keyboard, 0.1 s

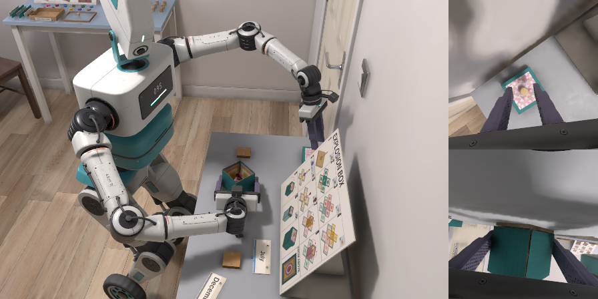R 40 1016 1026, 7 30 95, -100 0 8, 110. L 326 961 1160, 22 97 -14, -54 0 -84, 42. Base. Camera 1046, -1 65 76, 100 1 0

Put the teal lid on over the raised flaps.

R> x3 L> d1 f7
